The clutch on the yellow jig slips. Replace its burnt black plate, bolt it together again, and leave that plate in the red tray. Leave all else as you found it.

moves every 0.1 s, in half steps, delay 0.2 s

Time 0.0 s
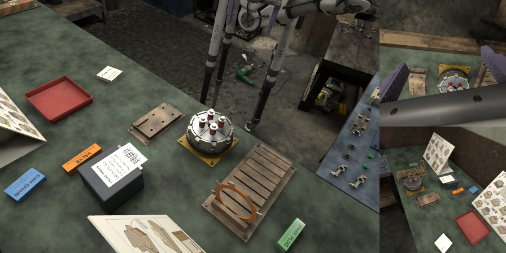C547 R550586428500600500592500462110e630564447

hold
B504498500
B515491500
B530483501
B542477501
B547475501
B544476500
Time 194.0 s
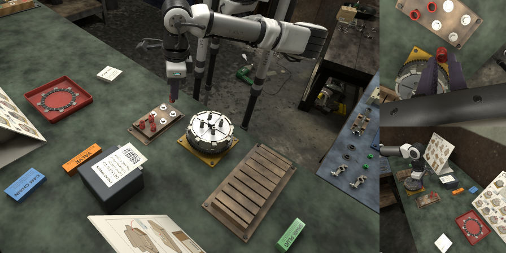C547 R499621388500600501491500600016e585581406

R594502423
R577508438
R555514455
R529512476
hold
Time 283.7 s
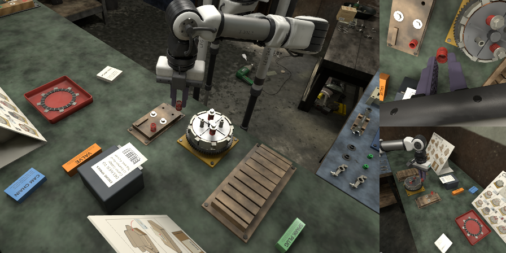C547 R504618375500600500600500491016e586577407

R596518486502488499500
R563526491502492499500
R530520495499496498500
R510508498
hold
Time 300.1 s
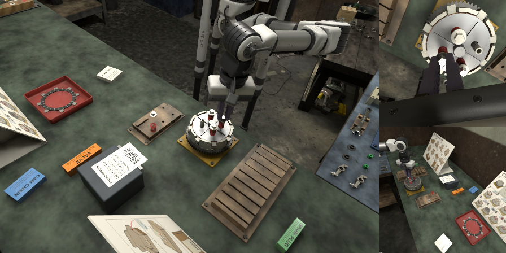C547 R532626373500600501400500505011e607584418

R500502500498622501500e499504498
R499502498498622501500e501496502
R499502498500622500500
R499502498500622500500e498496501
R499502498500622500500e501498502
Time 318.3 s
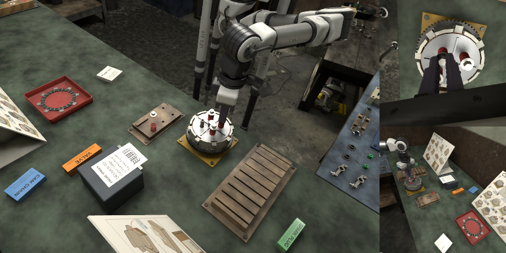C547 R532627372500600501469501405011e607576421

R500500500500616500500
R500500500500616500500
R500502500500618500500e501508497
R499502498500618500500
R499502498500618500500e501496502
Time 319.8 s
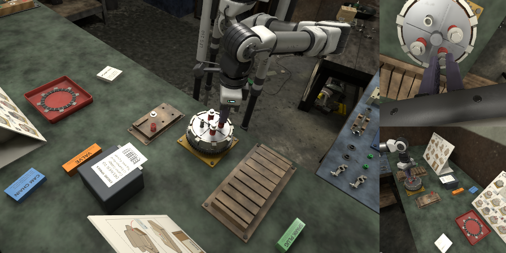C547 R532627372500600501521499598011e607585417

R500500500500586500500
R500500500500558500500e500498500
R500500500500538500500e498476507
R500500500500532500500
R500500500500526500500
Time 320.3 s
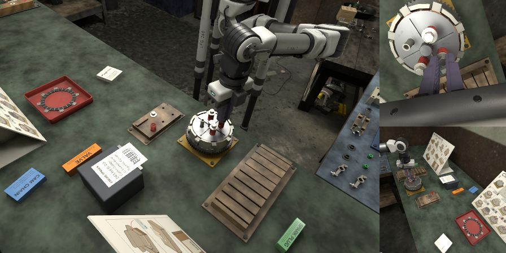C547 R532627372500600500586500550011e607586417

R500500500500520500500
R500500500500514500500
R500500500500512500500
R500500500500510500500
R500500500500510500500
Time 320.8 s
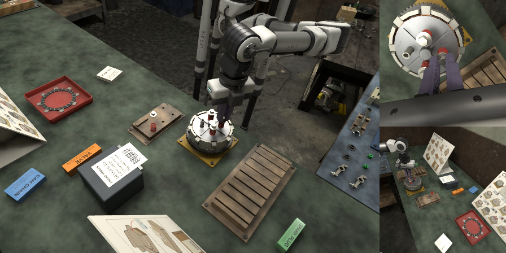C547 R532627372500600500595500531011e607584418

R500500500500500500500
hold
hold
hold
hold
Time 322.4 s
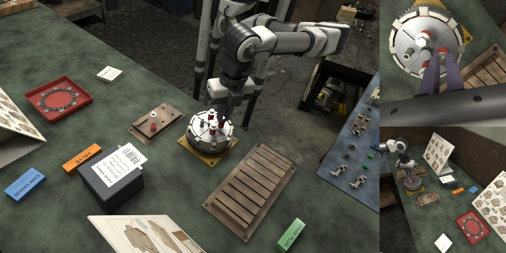C547 R532627372500600500597500526011e607585418

hold
R500498500
R500488500
R494478500500502500504
R467470504500506500500
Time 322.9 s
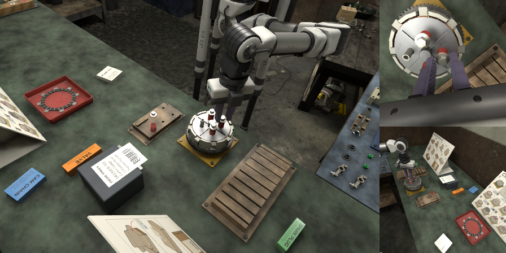C547 R532627372500600500597500525022e608585418

R436470506500510500500
R407480508500512500500
R390492510500514500500
R384498511500516500500
R384502511500518500500
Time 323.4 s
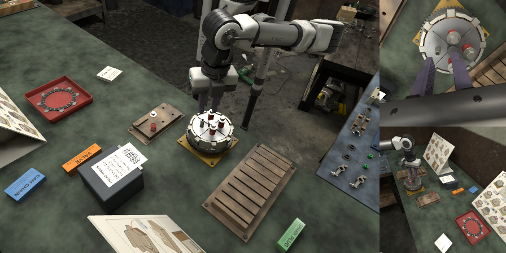C547 R517620374500600500598500518026e599581412

R388512511500516500500
R395530511500516500500
R413558508500512500500
R436578506499508503500
R465578503499504503500
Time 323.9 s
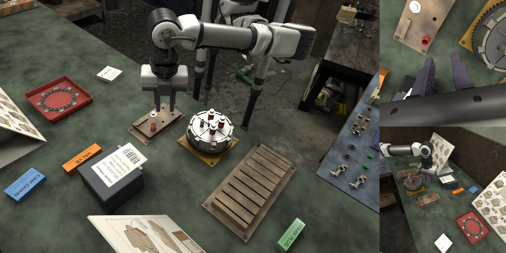C547 R488625376501600501600499503026e575581402

R486560501
R498534501
hold
hold
hold
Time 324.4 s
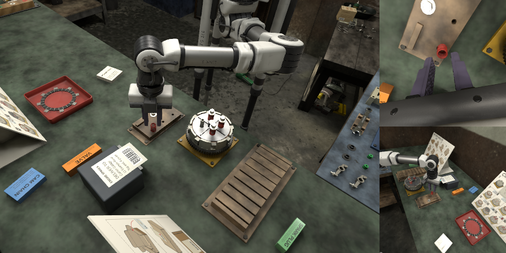C547 R482640377500600500600500501026e569588399

hold
R500514500
R500524500500502500474
R499520498
hold
R500500500
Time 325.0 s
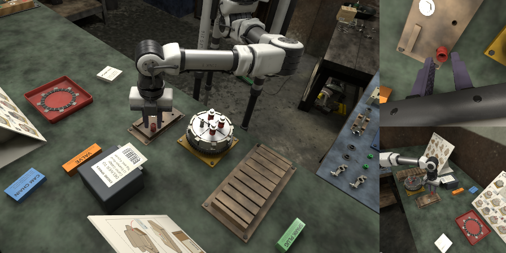C547 R482643377500600500600500500026e569590398

hold
hold
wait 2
R500488500
R500470500
R504440500
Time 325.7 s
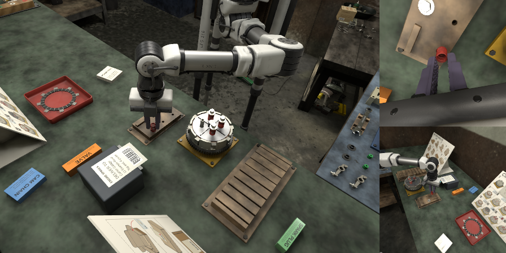C547 R482643377500600500600500500016e569590398

R513418499
R536408494
R560412489
R585438486
R603466484
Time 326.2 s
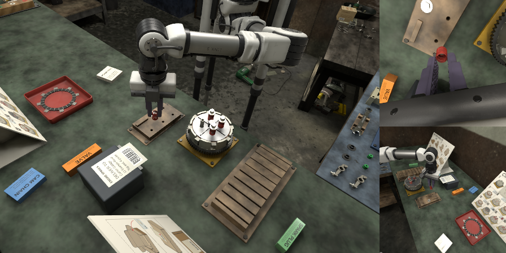C547 R485627376500600500600500500016e571583401

R611490482
R607504482
R583518487
R553526492
R525520497
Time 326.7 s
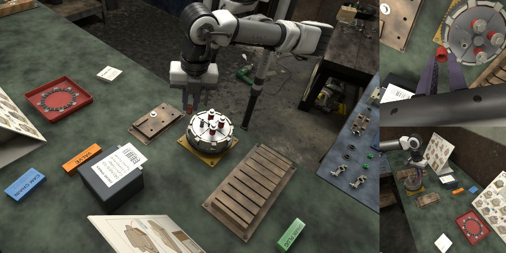C547 R510618372500600500600500500016e590581408

hold
hold
hold
R499500498499496498500
R500500496499490498500
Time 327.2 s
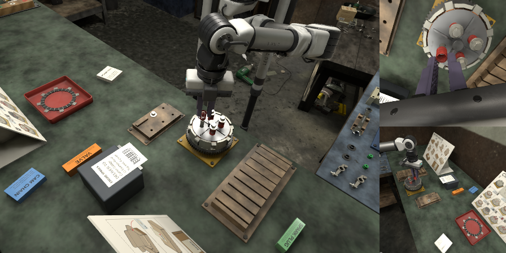C547 R518622371500600500600500500016e596584410

R500504496500490500500
R500506496
R501508497
R500508500
R500508500
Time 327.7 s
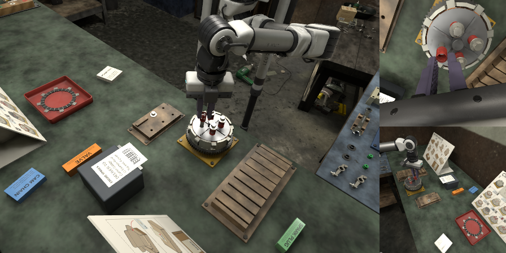C547 R518623371500600500600500505016e596584410

hold
hold
hold
R500512500
R500524500
R500526500
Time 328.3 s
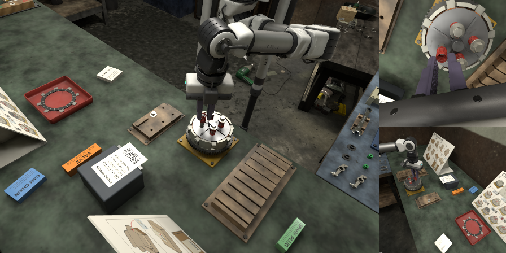C547 R518624371500600500600500505016e596584410

R500520500
R500512500
R500508500
hold
hold
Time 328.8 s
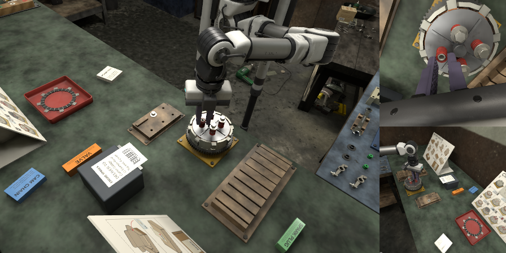C547 R518629371500600500600500505016e597587410

R500502500500494500500
R501502502500490500500
hold
hold
hold
R500502500500500500510
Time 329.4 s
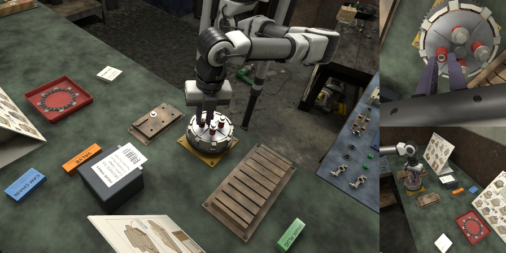C547 R518629371500600500600500510016e597587410

R500502500500500500508
hold
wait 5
R500488500
R496478501500494500500
R474468516500464500500
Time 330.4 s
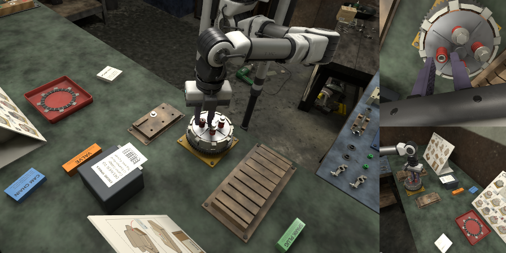C547 R518630371500600500600500510024e597587410

R448468533500432500500
R428480547500406500500e456444498
R420494553500392500500
R417500556500384500500
R417504556501384502500
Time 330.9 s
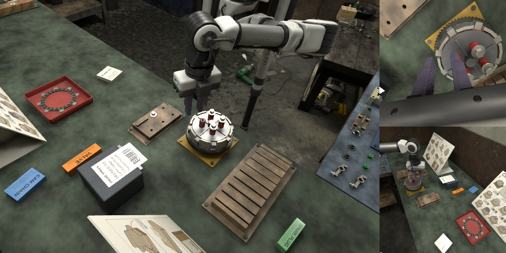C547 R509623376501600500587500549024e591578409

R418516553501388502500
R423532551501392502500e441486486
R435558542500408500500e450538466
R450582532500428500500e462582452
R469584521501454502500e475580463
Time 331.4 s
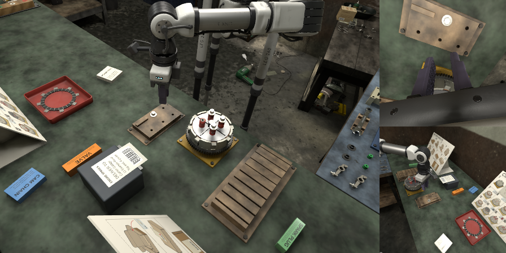C547 R488626390501600500505500600024e575567408

R487568510501478502500e490550480
R497540503
R500516500
hold
hold
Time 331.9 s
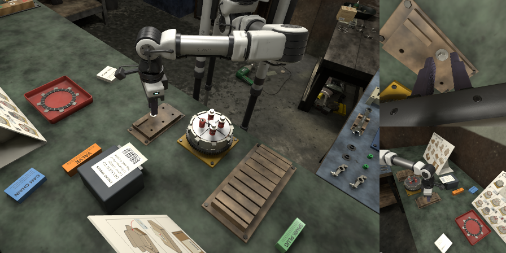C547 R480644395501600501469500595024e570582401

hold
hold
R499512498500502500500
R499520498500506500476
R500518500
hold
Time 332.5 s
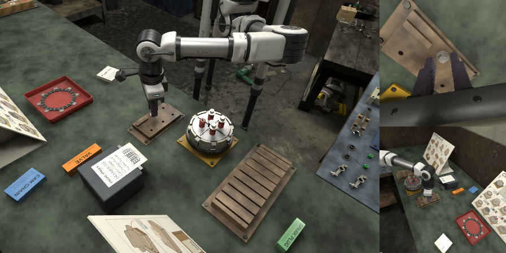C547 R480646395500600501470499595024e570582401

hold
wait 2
R499498498
R499484498
R502464499500498500500
R506432498500490500500
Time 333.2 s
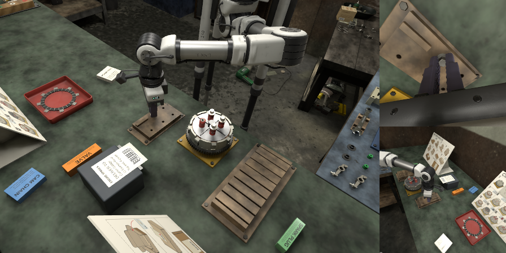C547 R480647395500600501471499596011e570583400

R514410492500474500500e510462515
R531404481500440500500e523474515
R550414470499408498500e537470522
R560440462499388498500e545482521
R562464461500380500500e547488520
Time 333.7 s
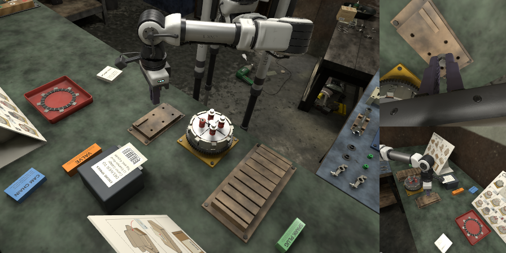C547 R483630393500600500452500588011e573577403

R564484460500378500500e549488522
R564492460500378500500e546498519
R565498462500378500500e545496521
R564500460500378500500e541504518
R564502460499378498500e539504517
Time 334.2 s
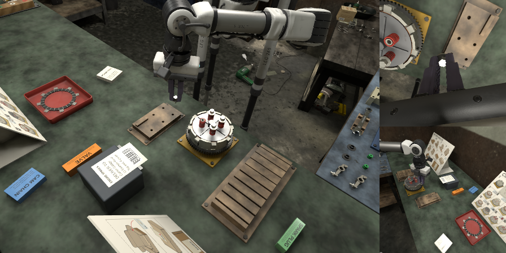C547 R500620383500600500400500502011e585573409

R560506462502384499500
R550514470500406500500
R535520480500434500500e521504511
R517516489499464498500e511514500
hold
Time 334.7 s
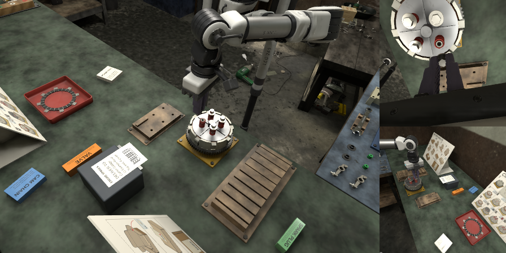C547 R515621374500600501446500416011e595573414

hold
hold
hold
R500500500
hold
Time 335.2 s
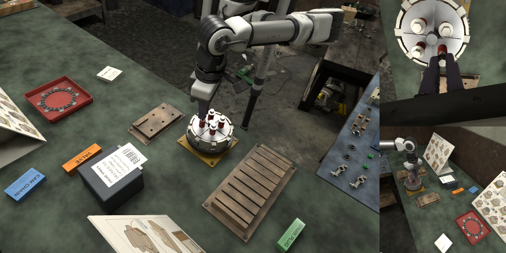C547 R517624372501600500460501408011e596574414

R502502499
R502504499
R502508499
R500508500
R500508500
R500508500
R500510500
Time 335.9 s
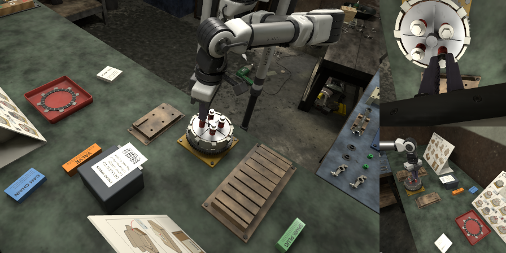C547 R518625372501600500460501408011e596575414

hold
hold
R500502500501548502500
R500500500501596502500
R500500500500620500500
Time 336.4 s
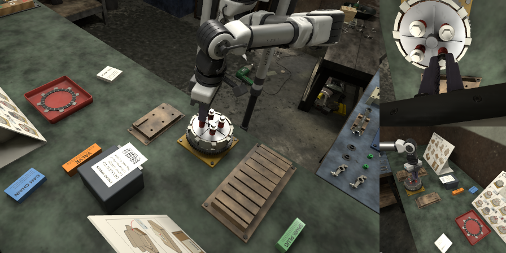C547 R518626372501600500460501408011e597575414

R500500500500622500500
R501500502500622500500
R501500502500620500500e500518494
R500500500500620500500e499506498
R500500500502622499500
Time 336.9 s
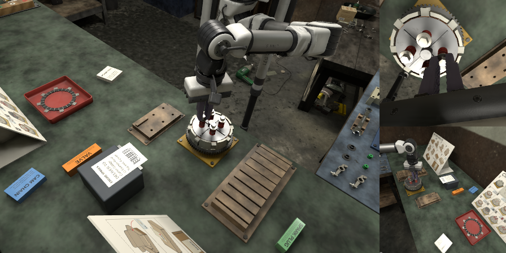C547 R518626372500600500402500482011e597583411

R500500500502622499500e497498499
R501500502500622500500e501494502
R503500501500622500500
R502500499500622500500e500498500
R502500499502622499500
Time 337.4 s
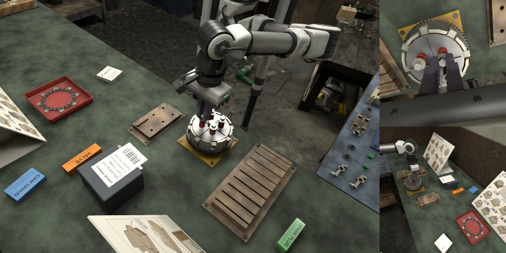C547 R517626372500600500438500578011e597584411

R502500499500622500500e501492504
R500500500500622500500e499494503
R502500499499620498500
R500500500499620498500e500500500
R500500500500622500500e500498500
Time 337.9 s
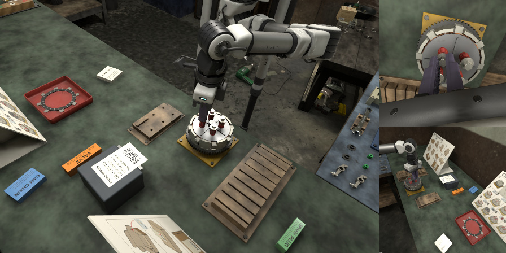C547 R518626372500600501541499591011e597584411

R502500499500622500500e502502499
R500500500500622500500e501494502
R500500500500622500500
R500500500500622500500
R499500498500622500500e497520493
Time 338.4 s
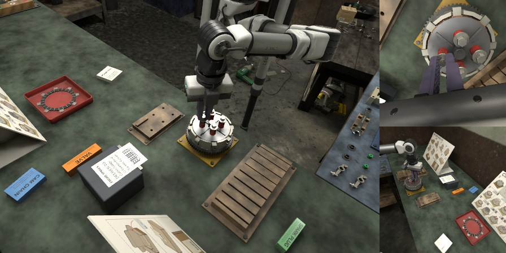C547 R518626372500600501600500507011e597584410

R499500498500614500510e499490503
R500500500500576500500
R500500500500532500500
R500500500500508500500
hold
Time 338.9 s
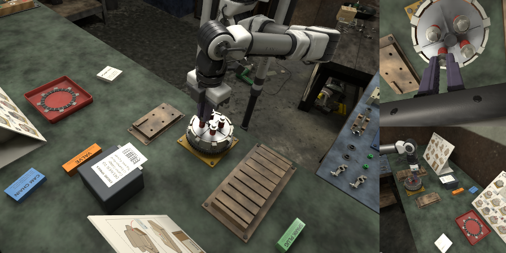C547 R518626372501600501562500422019e597585410

hold
hold
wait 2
R500500500500452500500
R500500500500402500500
R500500500500380500500e501462514
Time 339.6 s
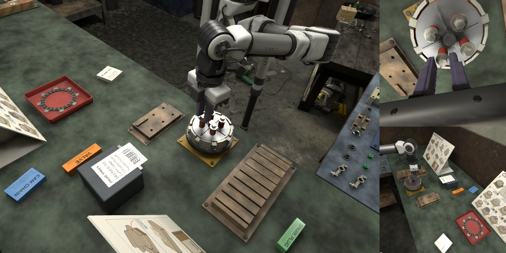C547 R518626372501600501559500420021e597586410

R500500500500378500500
R498500501500378500500
R498500501500378500500
R500500500500380500500e500488504
R500498500500378500500e501494504
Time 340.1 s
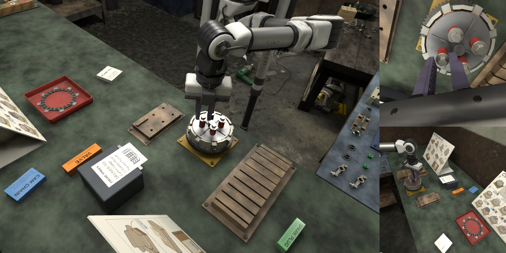C547 R518626372500600501600500505021e597577413

R500500500500378500500e503510497
R500500500500378500500
R500500500500380500500e502504499
R500500500500378500500e501498502
R500500500500378500500e500502500
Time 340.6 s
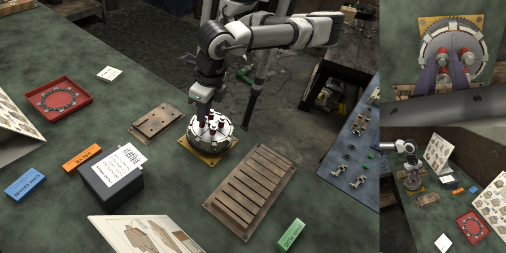C547 R518626372500600501542499591021e597575414

R500500500500378500500e500500500
R500500500500378500500e501506497
R500500500500378500500e501504497
R500500500500380500500e499494503
R500500500500380500500e500500500
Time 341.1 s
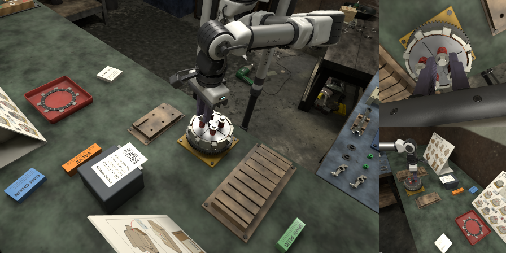C547 R518626372500600501439500579021e597576414

R500500500500378500500e499494503
R500500500500378500500e499504498
R500500500499378498500e498496501
R500500500500378500500e500508496
R500500500500378500500e500498500
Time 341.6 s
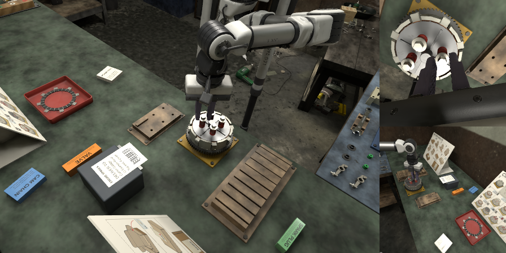C547 R518626372500600500401500484021e597575414

R500500500500386500479e501498502
R500500500500424500500
R500500500500468500500
hold
R500500500
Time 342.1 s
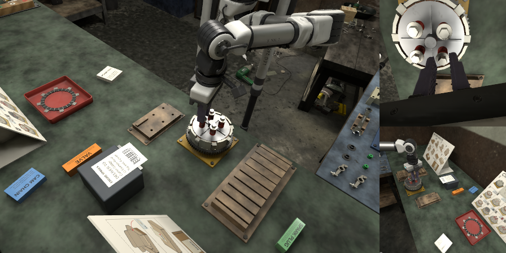C547 R518626372500600500457500410021e597575414

hold
hold
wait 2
R500500500500548500500
R500500500500596500500
R500500500500618500500e502542484
